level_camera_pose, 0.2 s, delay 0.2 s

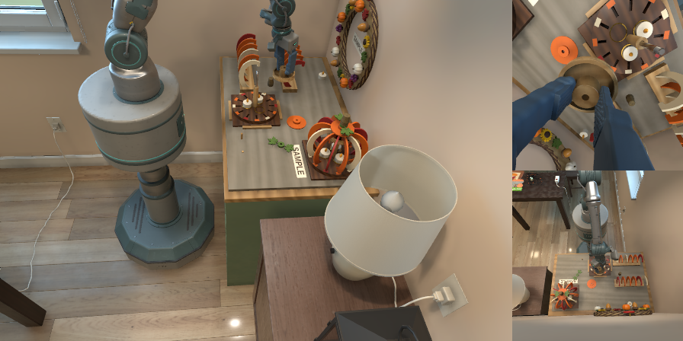R 138 710 1085, 12 99 9, -68 1 74, 30. Base. Camera 1755, 5 77 63, 100 -6 0
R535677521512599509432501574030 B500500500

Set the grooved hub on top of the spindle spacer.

R513664521510599509432500573000
